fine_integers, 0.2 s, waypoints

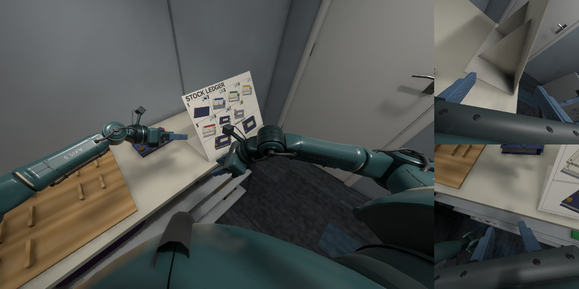R 400 -83 121, 32 56 -77, 86 -51 0, 44. L 578 48 135, 31 -84 -45, -75 -51 42, 110. Base. Camera 109 -17 522, 70 -15 -70, -21 -98 0
39958,-8252,12091,-23159,-13265,-8418,4412,57846,4759,13488,20211,-7663,8801,10992,0,0,0

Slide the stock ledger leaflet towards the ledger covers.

39967,-8251,12091,-23159,-13265,-8421,4412,56256,1326,12879,19215,-6752,9219,10992,6,-1,4
